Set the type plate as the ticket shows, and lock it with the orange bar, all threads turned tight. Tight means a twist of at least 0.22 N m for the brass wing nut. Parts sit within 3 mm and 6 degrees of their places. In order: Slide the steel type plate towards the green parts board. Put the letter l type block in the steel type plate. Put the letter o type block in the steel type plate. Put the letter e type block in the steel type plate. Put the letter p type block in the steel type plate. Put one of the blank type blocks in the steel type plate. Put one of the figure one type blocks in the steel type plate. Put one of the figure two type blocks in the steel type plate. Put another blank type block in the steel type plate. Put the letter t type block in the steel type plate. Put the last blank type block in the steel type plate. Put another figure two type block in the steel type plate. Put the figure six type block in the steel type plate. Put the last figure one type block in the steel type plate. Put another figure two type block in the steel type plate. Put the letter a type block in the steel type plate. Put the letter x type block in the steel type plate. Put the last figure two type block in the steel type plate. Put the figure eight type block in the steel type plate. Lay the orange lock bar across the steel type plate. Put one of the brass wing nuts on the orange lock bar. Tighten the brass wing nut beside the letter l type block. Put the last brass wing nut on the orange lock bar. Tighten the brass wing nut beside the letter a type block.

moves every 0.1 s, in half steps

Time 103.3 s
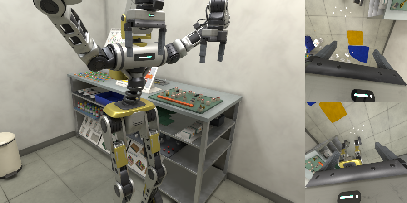C520 R492517410500600500420500440110e423476410 L560528461500600500580500560110e587485523

B430498531
B431498531
L500500500 B433498531
B436498529
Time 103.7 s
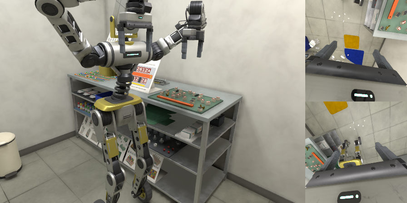C520 R483517436500600500426500432110e413476429 L545528492500600500574500568110e566485557

B439498527
B445499525
B452499522
B459499518
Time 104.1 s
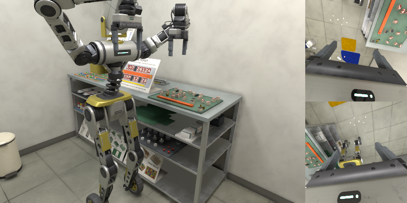C520 R473517454500600500431500427110e404476443 L532528515500600500569500573110e547485583

R500502497 B467500515
L500500497 B476500511
R501500499 B486500507
hold
